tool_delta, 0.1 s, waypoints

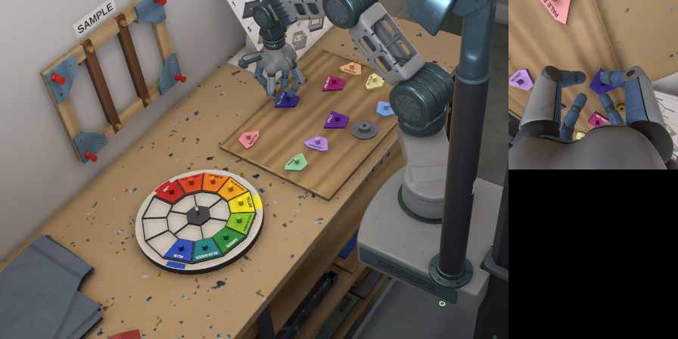R -97 1306 1556, 0 100 -1, 35 1 94, 42, tips 0 -30 157, 31 0 157, 0 30 157, -30 0 157. Base. Camera 1388, -9 72 69, 99 13 0

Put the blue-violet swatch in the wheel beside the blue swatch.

R496531513499499509501t500499500i500500500m500500500r500500500 B500500500
